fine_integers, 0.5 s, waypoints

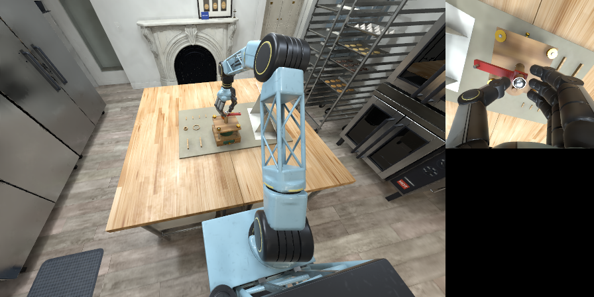R 843 -26 1164, 0 0 -100, -27 96 0, 36, tips 0 -31 176, 30 28 178, 0 29 178, -30 28 178. Base. Camera 15 186 1792, 62 -14 -77, -22 -98 0
84313,-2636,116373,-4271,31112,45,3639,0,-3078,17557,3034,2829,17797,0,2891,17804,-3034,2817,17804,0,0,0

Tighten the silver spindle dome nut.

84345,-2626,116328,-16686,26582,125,3643,0,-3007,17544,3034,2770,17805,0,2878,17810,-3034,2847,17812,-12,-1,-2
